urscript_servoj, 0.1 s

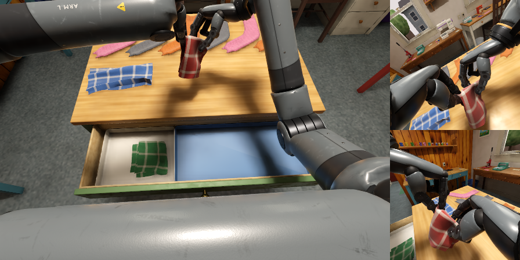R joints 39 14 -4 93 67 -94 12, 590 -42 290, -41 51 -76, 77 64 1, 15, tips 17 31 124, 25 62 125, 6 62 125, -13 40 66. L joints 78 53 -70 119 54 -79 90, 575 5 327, 1 -14 -99, -100 -4 0, 0, tips 16 -36 124, 24 -49 125, 6 -48 124, -14 -43 56. Torso joints 589. Base. Head -3 63. Camera 113 -4 658, 45 -3 -89, -6 -100 0
servoj([0.6753, 0.2476, -0.0643, 1.6315, 1.1660, -1.6452, 0.2020]) # right
rq_move(216) # right
set_thumb([0.017, 0.031, 0.124]) # right
set_index([0.025, 0.062, 0.125]) # right
set_middle([0.006, 0.062, 0.125]) # right
set_ring([-0.013, 0.040, 0.066]) # right
servoj([1.3629, 0.9242, -1.2191, 2.0685, 0.9371, -1.3731, 1.5704]) # left
rq_move(255) # left
set_thumb([0.016, -0.036, 0.124]) # left
set_index([0.024, -0.049, 0.125]) # left
set_middle([0.006, -0.048, 0.124]) # left
set_ring([-0.014, -0.043, 0.056]) # left
set_torso([0.589])
set_base([0.000, 0.000, 0.0000])
set_head([-0.0586, 1.0984])

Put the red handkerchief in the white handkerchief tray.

rq_move(239) # right
set_thumb([0.017, 0.036, 0.124]) # right
set_index([0.024, 0.057, 0.125]) # right
set_middle([0.006, 0.057, 0.125]) # right
set_thumb([0.020, -0.060, 0.114]) # left
set_index([0.023, -0.036, 0.119]) # left
set_middle([0.006, -0.038, 0.118]) # left
set_ring([-0.013, -0.043, 0.056]) # left
